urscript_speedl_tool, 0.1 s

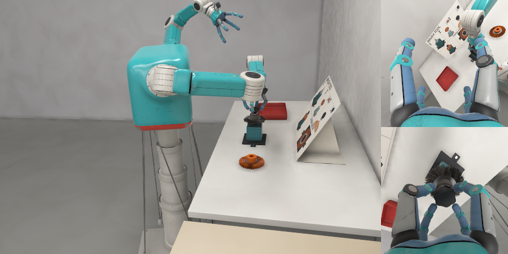R 262 542 1482, -1 100 1, -91 -1 42, 50, tips 0 -31 123, 31 0 123, 0 32 123, -31 0 123. L 193 198 1707, 67 59 -45, -49 -11 -86, 126, tips 0 73 123, 73 0 123, 0 -73 123, -73 0 123. Base. Camera 709, -3 38 92, 100 8 0

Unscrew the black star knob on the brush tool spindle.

speedl(in_tool([-0.004, -0.001, 0.008, -0.03, -0.06, 1.79]), a=5) # right
rq_move(164) # right
set_thumb([0.000, 0.042, -0.001]) # right
set_index([-0.031, 0.000, 0.001]) # right
set_middle([0.000, -0.041, 0.001]) # right
set_ring([0.039, 0.000, -0.001]) # right
speedl(in_tool([0.000, 0.000, 0.000, 0.00, 0.00, 0.00]), a=5) # left
rq_move(0) # left
set_thumb([0.000, 0.000, 0.000]) # left
set_index([0.000, 0.000, 0.000]) # left
set_middle([0.000, 0.000, 0.000]) # left
set_ring([0.000, 0.000, 0.000]) # left
set_base([0.000, 0.000, 0.00])
